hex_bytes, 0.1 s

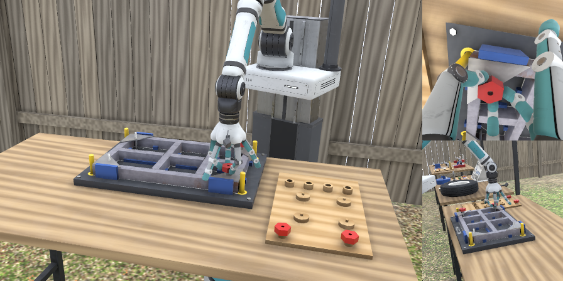R 60 532 1172, 0 100 0, -52 0 85, 30, tips 0 -23 145, 97 -31 142, 12 17 145, -14 21 146, -94 -31 144. Base. Camera 597, 1 35 94, 100 -2 0

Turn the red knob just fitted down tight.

800800800800800800CDF8007E680780080080080E8148077F581F808800800800800800800
